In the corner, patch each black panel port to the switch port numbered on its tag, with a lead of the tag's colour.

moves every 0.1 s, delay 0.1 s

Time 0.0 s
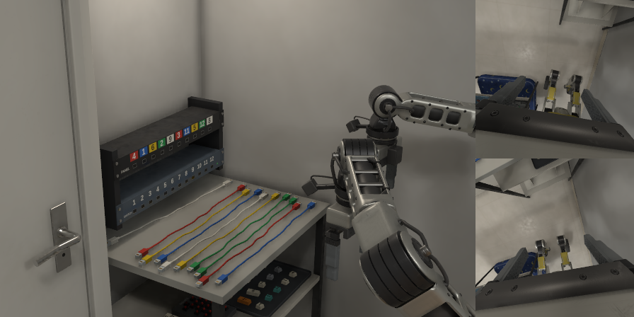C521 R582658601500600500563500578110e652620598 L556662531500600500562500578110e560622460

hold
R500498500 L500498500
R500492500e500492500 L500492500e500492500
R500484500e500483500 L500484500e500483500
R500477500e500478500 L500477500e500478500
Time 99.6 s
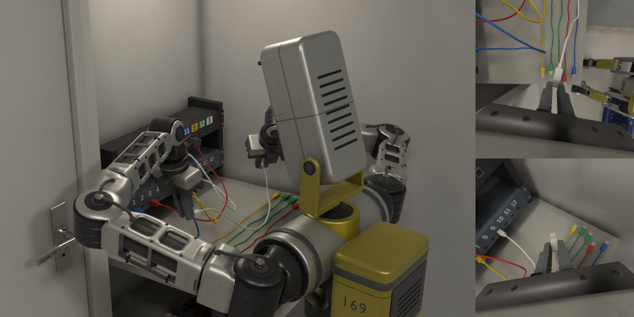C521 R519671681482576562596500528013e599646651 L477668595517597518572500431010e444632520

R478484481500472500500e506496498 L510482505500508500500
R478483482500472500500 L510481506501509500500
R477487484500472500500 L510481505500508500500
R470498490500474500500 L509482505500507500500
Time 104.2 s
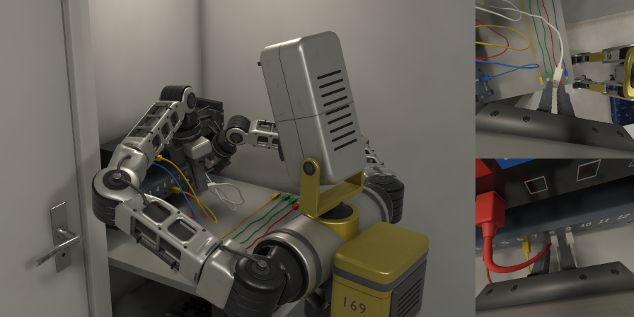C521 R473684685444576534552501585020e575650653 L484654599520597514555500417010e450625528

R533454479 L507502512500503500500
R534454477499499499500e526484497 L514506525500506500500
R535457473499495499500e529484495 L521509538500508500500
R533462467500490500500 L525510545500510500500
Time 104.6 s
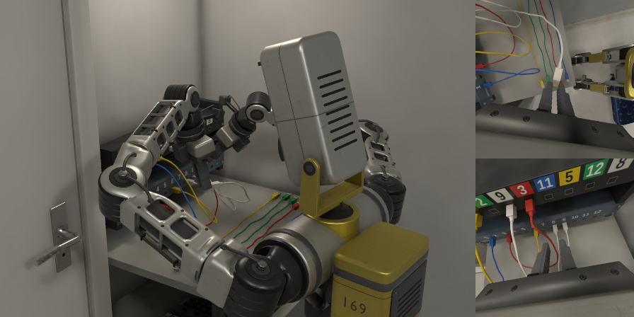C521 R488663676445576533552500586020e587644653 L487655604521597512552500414010e454626533

R528473461500483499500 L523509540500509501500e538500536
R522483457499476499500 L517507530501506501500
R517490456499473500500 L508504516501503500500
R515494457500472500500
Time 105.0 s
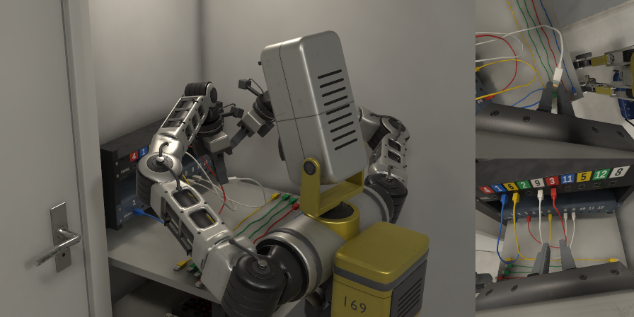C521 R500651660439576520531500595020e598641650 L496658621522597509541500409010e468626548

R513495457500472500500 L500500501
R513495457500472500500
R513496458499472499500
R511499459499474499500
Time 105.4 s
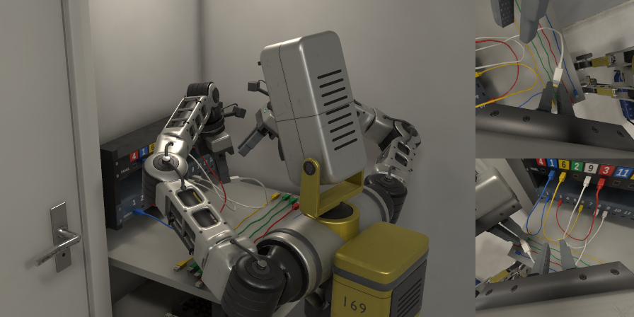C521 R507648642435576495491500600020e604643649 L496659622522597509540500408010e470627549

R498511464500480500500
R486524472500487500500
R483526482499493500500
R486519491
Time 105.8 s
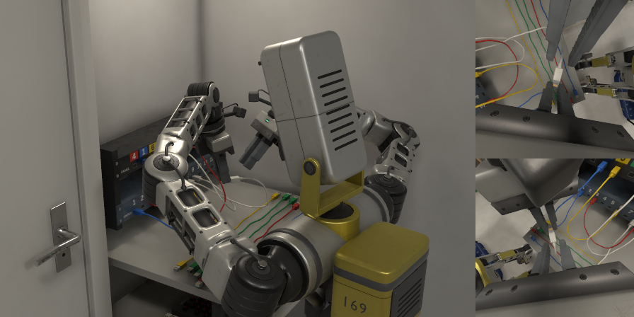C521 R507653627441577476462500593020e603644649 L496659622522597509540500408010e470626550

R492510496
R496505498500500500480
R498502500
hold
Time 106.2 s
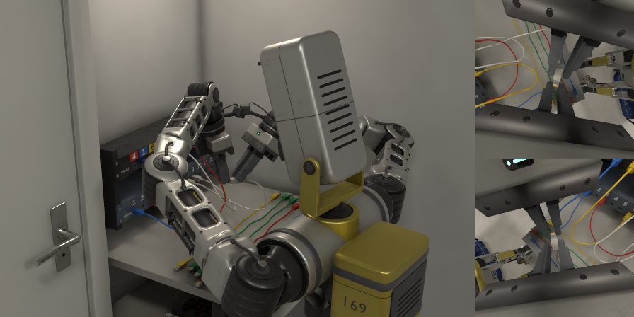C521 R503658625441576474460500592013e600645650 L496659622522597509540499408010e470626550

hold
hold
hold
hold
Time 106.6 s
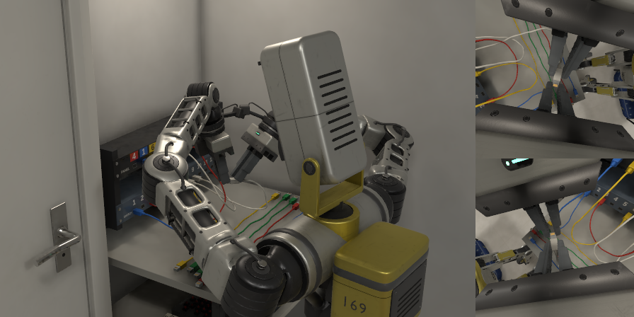C521 R503658625441576474460500592013e600645650 L496659622522597509540499408010e470627549

L500500500500500500500
hold
hold
hold
L500500500
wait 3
L500500500500500500510
L500500500500500500508
hold
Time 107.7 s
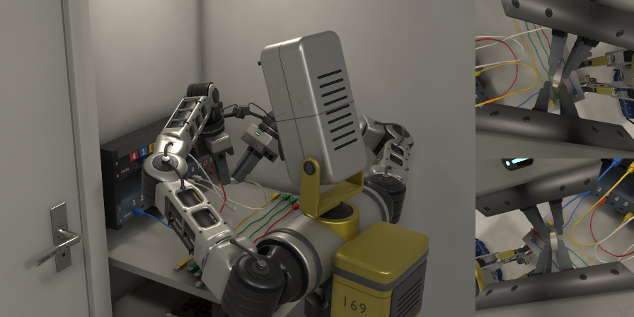C521 R503658624441576474460500592013e600645650 L496659622522597509540499408019e469627549

hold
L497500499
L486500495501499500500
R501498502500501500500 L475504489501497499500
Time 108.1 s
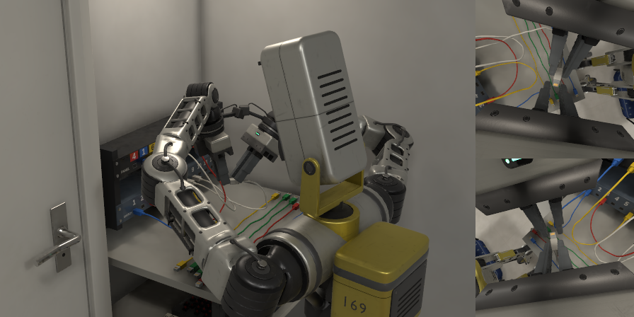C521 R503658624441577474460500592013e600645650 L495659621522597509540499408018e469627549

R505490508500502500500 L467519481501490499500
R510482518500505500500 L466535475500483500500
R510484537500513500500 L467544472500478500500e459520460
R509491555500521500500 L469546472500476500500e465519459
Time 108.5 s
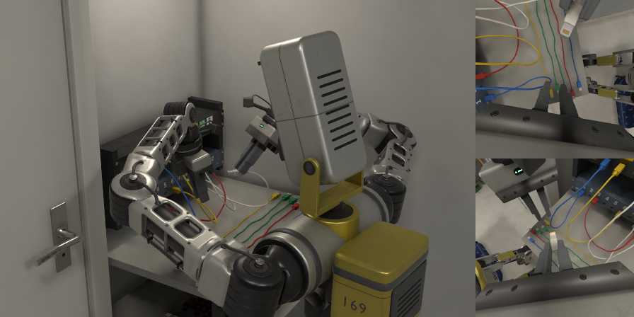C521 R505654630440576477465500594013e602645650 L482669612520597514556500417018e456632539

R508494564500525500500 L469547472500476500500e471519461
R507495565500526500500 L472544473499478500500
R507495565501526500500 L477535478500482500500
R508496565501526500500 L483525485500487500500
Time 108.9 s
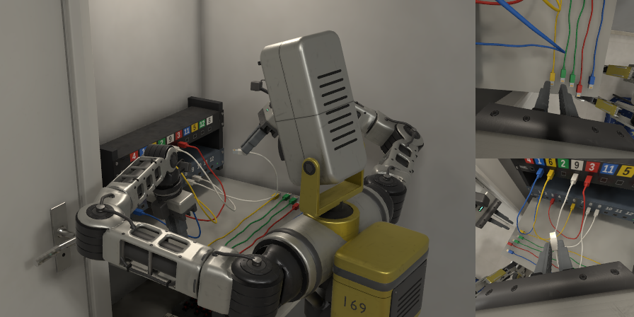C521 R508651657435576500501501600013e606645648 L469688601514597520580500441018e443640522

R508495565500526500500 L491513492500493500500
R506495564500526500500
R500498562501524500500 L500500500
R492503557501520499500e476492506
